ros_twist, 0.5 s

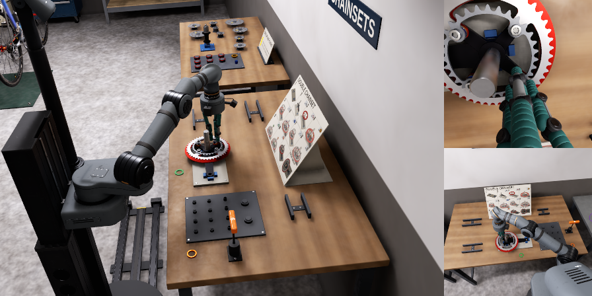R 492 380 65, 0 0 -100, -63 77 0, 19. Base. Camera 455 -1169 1070, 3 82 -57, 100 -8 -5

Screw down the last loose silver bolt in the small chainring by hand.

twist: {linear: {x: 0.000, y: 0.000, z: -0.001}, angular: {x: 0.01, y: 0.01, z: 0.87}}
gripper: {position: 0.019}
cmd_vel: {linear: {x: 0.000, y: 0.000}, angular: {z: 0.000}}
